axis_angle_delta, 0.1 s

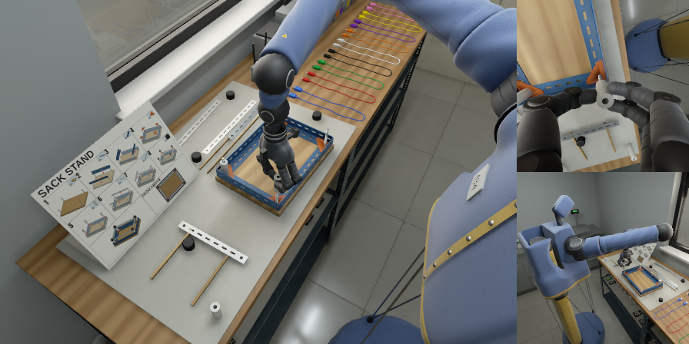R 563 -191 144, -7 4 -100, -86 51 8, 12, tips 0 -19 158, 15 16 160, -15 16 160. Base. Camera 369 443 987, 24 -59 -77, -94 -35 -2

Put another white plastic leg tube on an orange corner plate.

position: 0.0 -0.1 -0.6; gripper: 0.0; thumb: 0.0 0.8 -0.4; index: 0.0 -0.9 -0.5; middle: 0.0 -0.8 -0.4
base: 0.0 0.0 0.0
